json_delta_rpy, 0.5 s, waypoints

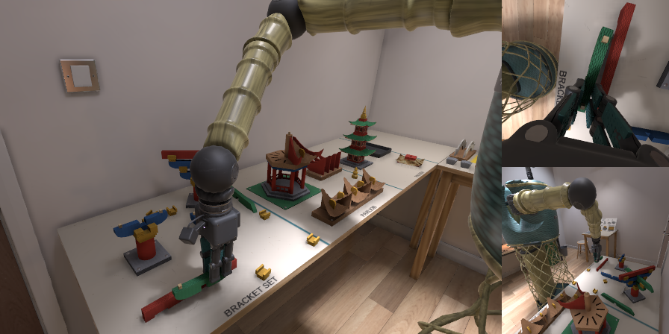R 562 -43 75, 0 0 -100, 86 -51 0, 15. Camera 329 357 502, 35 -86 -38, -92 -38 3

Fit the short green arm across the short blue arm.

{"arm": {"position": {"x": 68.0, "y": -3.6, "z": 58.5}, "rotation": {"roll": -0.2, "pitch": -0.1, "yaw": -32.1}, "grip": 0.10}}
